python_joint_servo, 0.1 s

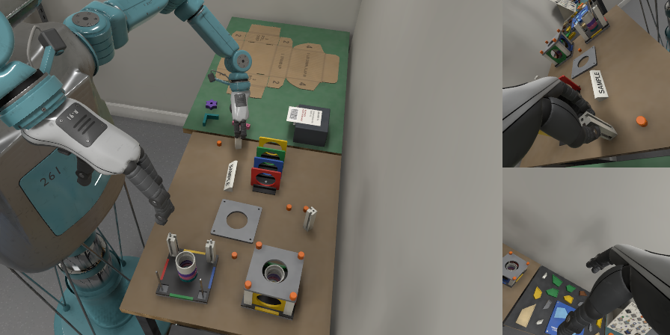R joints 119 32 -61 104 85 -115 68, 413 -138 592, 0 0 -100, 100 0 0, 96, tips 15 -12 123, 21 106 124, 4 106 125. L joints 87 91 -131 85 152 -40 -109, 289 500 75, 0 0 -100, -54 84 0, 16, tips 15 -30 124, 21 -61 125, 4 -61 125. Torso joints 395. Base. Camera 663 -356 997, -23 61 -76, 92 39 3
right.servo_j([2.082, 0.555, -1.056, 1.809, 1.491, -2.003, 1.191])
right.gripper.move(0.096)
right.move_thumb(0.015, -0.012, 0.123)
right.move_index(0.021, 0.106, 0.124)
right.move_middle(0.004, 0.106, 0.125)
left.servo_j([1.523, 1.581, -2.288, 1.489, 2.658, -0.704, -1.902])
left.gripper.move(0.016)
left.move_thumb(0.015, -0.030, 0.124)
left.move_index(0.021, -0.061, 0.125)
left.move_middle(0.004, -0.061, 0.125)
torso.move(0.395)
base.move(0.000, 0.000, 0.000)

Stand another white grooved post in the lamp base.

left.servo_j([1.531, 1.595, -2.274, 1.509, 2.617, -0.712, -1.875])
left.gripper.move(0.001)
left.move_thumb(0.015, -0.038, 0.122)
left.move_index(0.021, -0.054, 0.123)
left.move_middle(0.005, -0.057, 0.123)
